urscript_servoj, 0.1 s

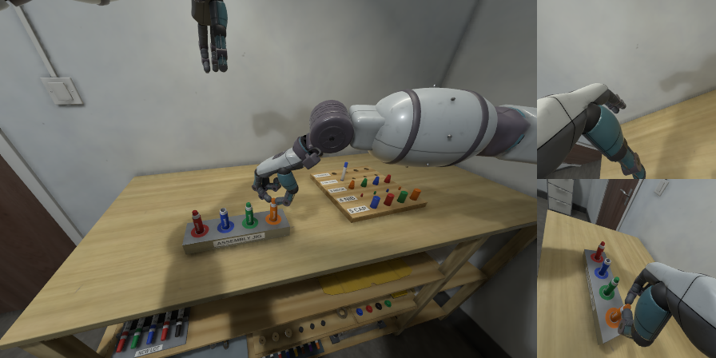R joints -30 109 73 130 85 -56 26, 619 -216 943, -1 0 -100, 81 58 0, 3, tips 24 39 133, 27 70 136, 9 55 81. L joints 148 6 -71 69 70 -100 58, 819 -144 1276, 0 0 -100, -100 0 0, 119, tips 22 14 152, 30 -130 154, 6 -130 154. Torso joints 288. Base. Camera 257 -37 1261, 78 -35 -52, -41 -91 0
servoj([-0.5240, 1.8956, 1.2706, 2.2647, 1.4758, -0.9714, 0.4573]) # right
rq_move(249) # right
set_thumb([0.024, 0.039, 0.133]) # right
set_index([0.027, 0.070, 0.136]) # right
set_middle([0.009, 0.055, 0.081]) # right
servoj([2.5837, 0.1088, -1.2344, 1.1981, 1.2155, -1.7529, 1.0134]) # left
rq_move(0) # left
set_thumb([0.022, 0.014, 0.152]) # left
set_index([0.030, -0.130, 0.154]) # left
set_middle([0.006, -0.130, 0.154]) # left
set_torso([0.288])
set_base([0.000, 0.000, 0.0000])

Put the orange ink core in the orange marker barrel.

servoj([-0.5176, 1.8963, 1.2725, 2.2636, 1.4835, -0.9762, 0.4556]) # right
rq_move(240) # right
set_thumb([0.025, 0.035, 0.133]) # right
set_index([0.027, 0.074, 0.135]) # right
